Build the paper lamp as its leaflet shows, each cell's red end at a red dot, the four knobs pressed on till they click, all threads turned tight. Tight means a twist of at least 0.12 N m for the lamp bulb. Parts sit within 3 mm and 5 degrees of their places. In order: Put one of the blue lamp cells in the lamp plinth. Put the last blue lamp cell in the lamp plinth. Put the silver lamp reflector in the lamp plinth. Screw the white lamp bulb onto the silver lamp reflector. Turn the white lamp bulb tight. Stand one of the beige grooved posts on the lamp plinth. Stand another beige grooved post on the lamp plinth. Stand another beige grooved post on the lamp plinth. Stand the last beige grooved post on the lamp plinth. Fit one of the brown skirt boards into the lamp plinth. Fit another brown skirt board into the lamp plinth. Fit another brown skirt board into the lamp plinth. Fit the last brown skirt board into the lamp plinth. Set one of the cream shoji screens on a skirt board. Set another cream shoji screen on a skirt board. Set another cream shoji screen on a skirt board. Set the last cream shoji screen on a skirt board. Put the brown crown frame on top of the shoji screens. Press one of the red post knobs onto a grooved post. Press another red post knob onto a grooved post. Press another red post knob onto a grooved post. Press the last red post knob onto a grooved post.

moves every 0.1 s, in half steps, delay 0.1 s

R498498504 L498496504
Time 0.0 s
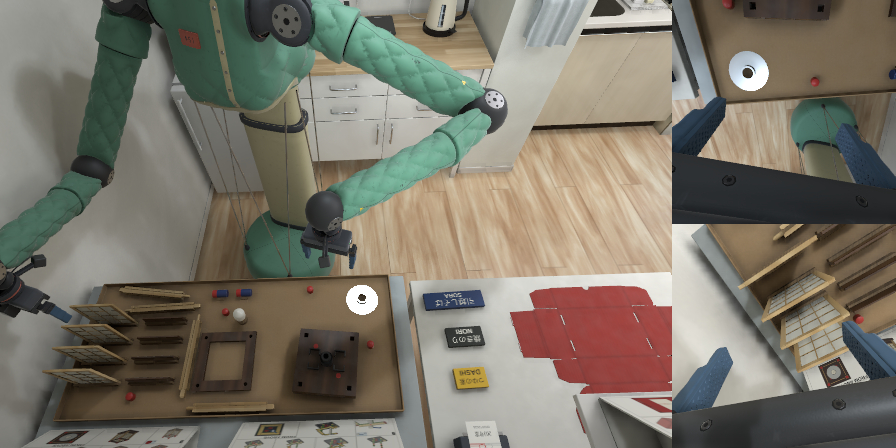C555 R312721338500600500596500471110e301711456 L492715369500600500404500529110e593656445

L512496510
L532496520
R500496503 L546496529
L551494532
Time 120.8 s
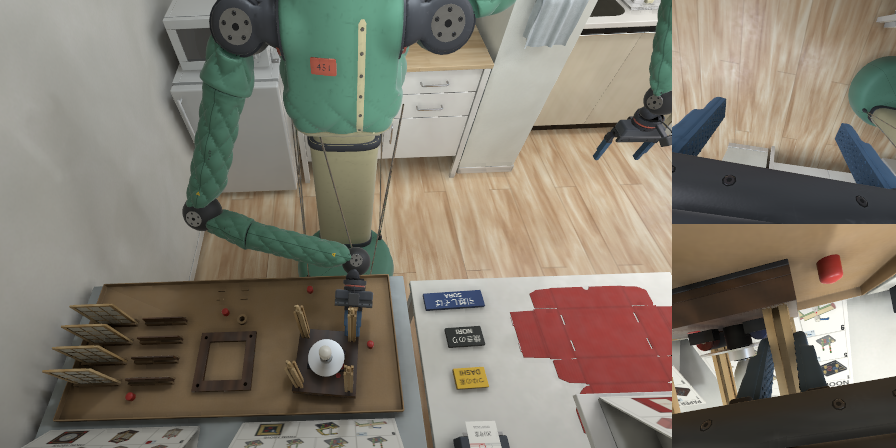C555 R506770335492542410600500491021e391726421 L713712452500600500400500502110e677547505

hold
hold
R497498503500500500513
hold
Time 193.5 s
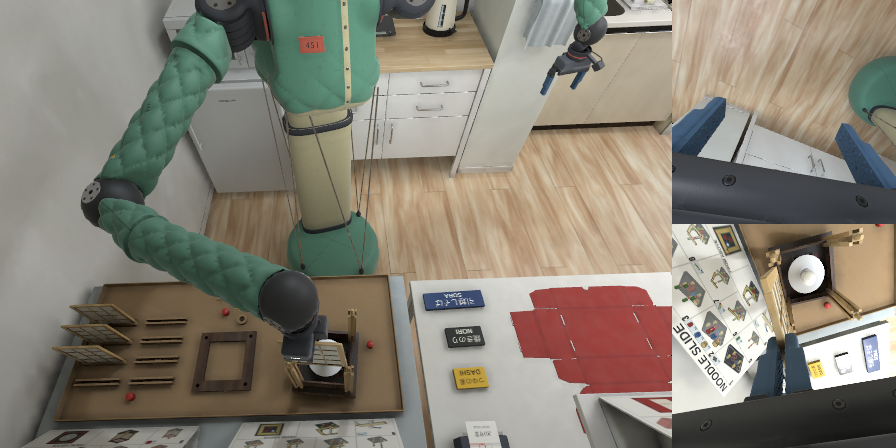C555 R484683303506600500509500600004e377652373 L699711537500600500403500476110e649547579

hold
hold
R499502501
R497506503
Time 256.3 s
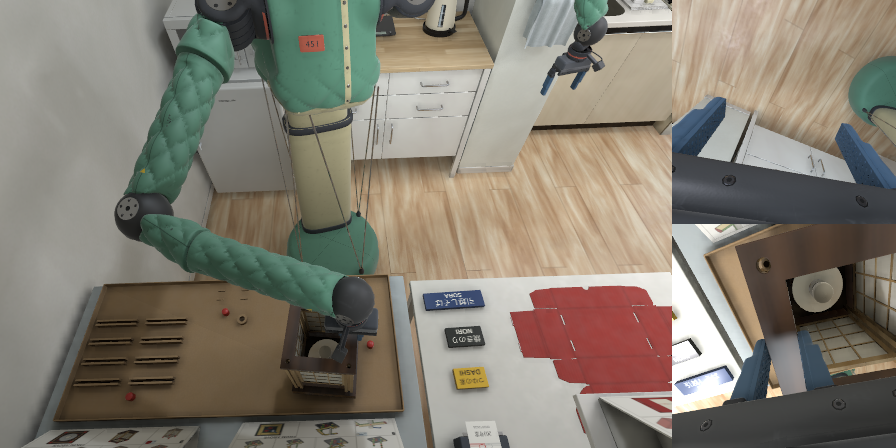C555 R505720319500600501400500508028e390663372 L699711537500600500403500477110e650547579

R499506501
R499506501
R497506503
R497506503
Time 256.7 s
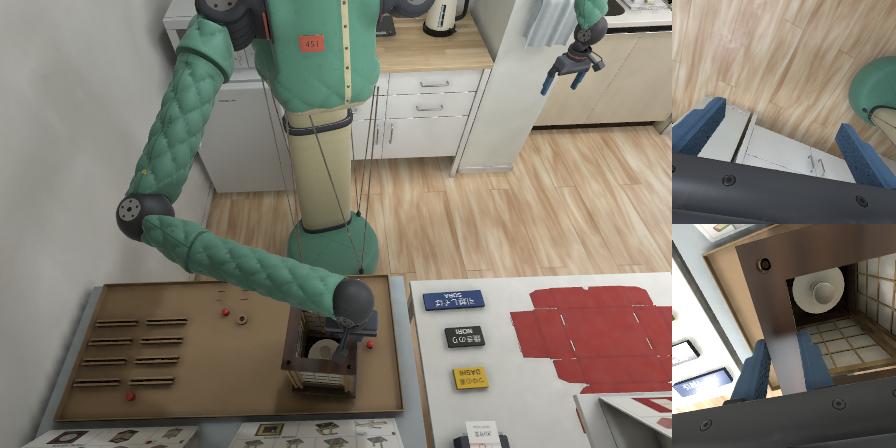C555 R505722320500600501400500508028e390663373 L699712537500600500403500476110e650547579

R496506501
R497506500
R497506503
R497508503
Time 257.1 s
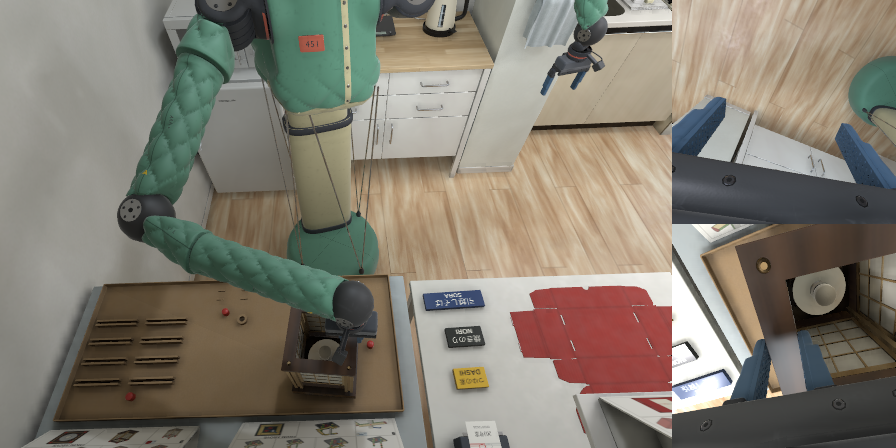C555 R505724319500600501400500508028e390664373 L699712537500600500403500476110e650547579

R497508503
R497506503
R497506503
R499504501
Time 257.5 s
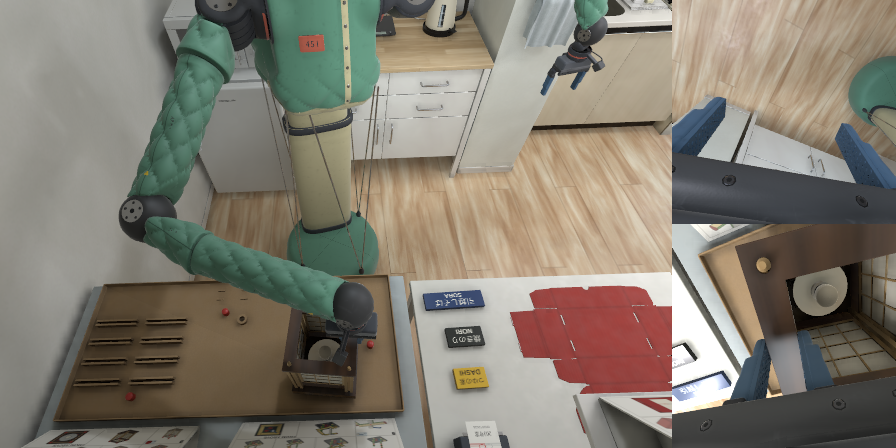C555 R505726319500600500400500508028e390665373 L699712537500600500403500476110e650547579

R497496503
hold
hold
hold
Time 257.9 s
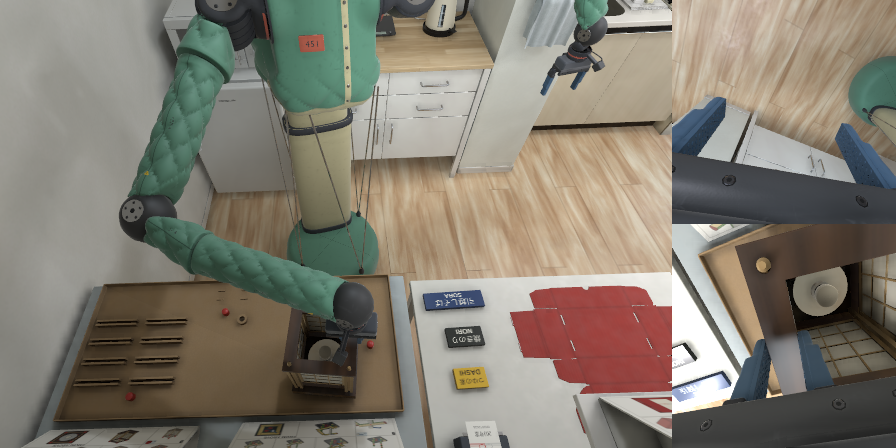C555 R505726319500600501400500508028e390665373 L699712537500600500403500476110e650547579

hold
hold
R497496503500500500512
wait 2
R497498500
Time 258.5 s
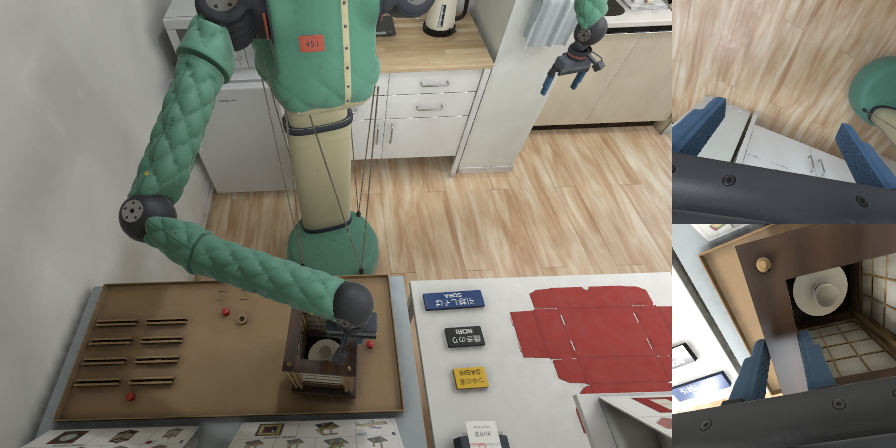C555 R505726320500600501400500508040e390665373 L699712537500600500403500476110e650547579

R497492500
R497470503
R495450507
R492440512
